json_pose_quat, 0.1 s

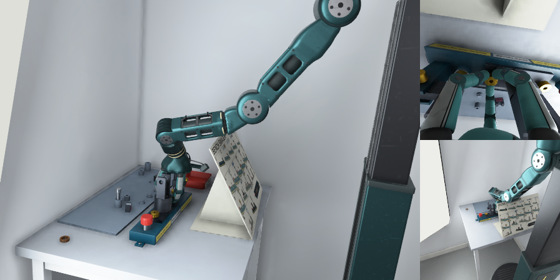R 503 42 56, 7 4 -100, 25 97 5, 16, tips 0 -10 150, 12 7 151, -22 13 152. Base. Camera 23 1113 563, 31 -92 -25, -94 -34 8
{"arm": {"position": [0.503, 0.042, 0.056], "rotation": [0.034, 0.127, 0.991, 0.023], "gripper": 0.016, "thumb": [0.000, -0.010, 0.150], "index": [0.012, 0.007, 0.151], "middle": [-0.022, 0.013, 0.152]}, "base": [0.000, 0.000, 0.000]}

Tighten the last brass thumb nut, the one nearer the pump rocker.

{"arm": {"position": [0.505, 0.045, 0.057], "rotation": [0.035, 0.202, 0.979, 0.024], "gripper": 0.015, "thumb": [0.000, 0.011, 0.136], "index": [-0.018, -0.010, 0.128], "middle": [0.014, -0.007, 0.127]}}
